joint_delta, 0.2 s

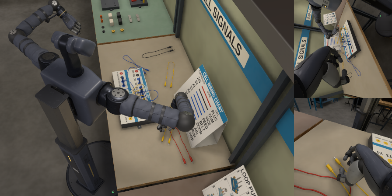R joints 78 77 -111 105 -73 94 78, 248 -419 51, -32 -33 -89, -72 69 0, 13, tips 17 28 107, 18 67 108, 7 44 74, -10 40 66, -21 39 60. L joints 81 84 -71 89 -42 88 57, 459 400 291, 47 -31 -83, 51 86 -3, 13, tips 18 -28 107, 17 -67 108, 6 -43 75, -10 -40 66, -22 -39 60. Torso joints 747. Base. Camera -479 -737 1385, 52 33 -79, 54 -84 1

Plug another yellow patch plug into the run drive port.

R494498499497496491494501t500500500i500501500m500500500r500499500l500500500 L500500500500500500500501t500500500i500500500m500500500r500500500l500499499 B500500500
